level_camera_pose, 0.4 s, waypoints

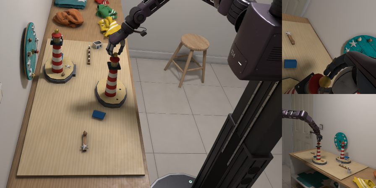R 9 748 1151, 1 100 1, -85 1 -53, 23, tips 13 21 104, 20 57 105, 5 57 105, -8 34 55, -18 33 50. Base. Camera 1032, 11 64 76, 99 -17 0
R502687538501600501415501447023t500500500i500500500m500500500r500500500l500500500 B500500500

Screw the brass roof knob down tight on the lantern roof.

R503687538500600500447501415023i500499500r500500499l501500500
